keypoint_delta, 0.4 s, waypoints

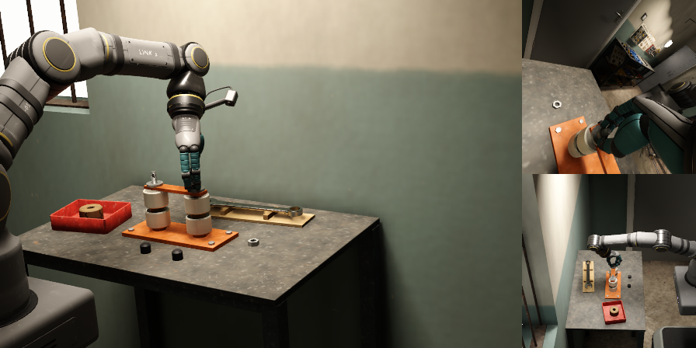R -140 413 1374, 1 100 1, -7 1 -100, 14, tips 9 27 104, 19 53 105, 6 55 105. Base. Camera 1319, -2 28 96, 100 6 0

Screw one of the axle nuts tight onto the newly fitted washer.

R501499501502501484497500513t505510497i499495499m500493498 B500500500
